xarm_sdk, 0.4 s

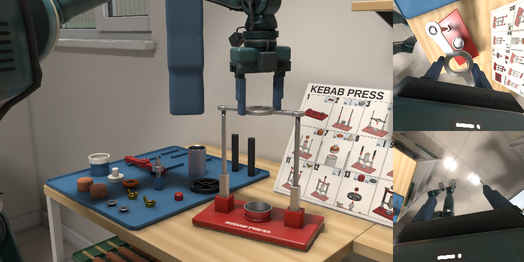R 378 -325 382, 0 0 -100, 0 -100 0, 110. L 527 216 257, 0 1 -100, 97 23 0, 65. Base. Camera 376 -652 425, 3 97 -24, 100 -3 -2
right.set_servo_cartesian([377.6, -324.9, 382.1, 180.0, 0.0, -0.1])
right.set_gripper_position(850)
left.set_servo_cartesian([527.2, 216.3, 256.9, 179.9, -0.5, 103.4])
left.set_gripper_position(504)
base.move(0.0, 0.0, 0.0)

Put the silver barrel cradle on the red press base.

right.set_servo_cartesian([377.7, -325.1, 382.4, 180.0, 0.0, -0.1])
left.set_servo_cartesian([526.7, 216.8, 227.4, 179.9, -0.3, 103.4])
left.set_gripper_position(428)
